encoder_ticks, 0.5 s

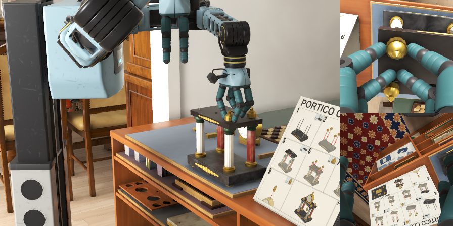R joints 129 72 -84 135 131 -110 -19, 269 -232 424, 0 0 -100, 0 100 0, 112, tips 19 -66 131, 19 66 131, -19 66 131, -19 -66 131. L joints 93 26 -97 104 -90 84 -157, 426 45 209, 0 1 -100, -58 81 0, 23, tips 18 20 132, 19 -20 132, -19 -8 128, -19 8 128. Torso joints 746. Base. Camera 276 -1463 603, -2 97 -25, 100 1 -2
3513,2871,1091,3588,3534,799,1832,112,19,-66,131,19,66,131,-19,66,131,-19,-66,131,3101,2348,948,3229,1029,3007,261,23,18,20,132,19,-20,132,-19,-8,128,-19,8,128,746,0,0,2048

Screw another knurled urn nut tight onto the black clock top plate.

3513,2871,1091,3587,3534,798,1832,112,19,-66,131,19,66,131,-19,66,131,-19,-66,131,3111,2374,938,3283,1035,3002,1020,33,18,25,132,19,-25,132,-19,-23,131,-19,23,131,745,0,0,2048
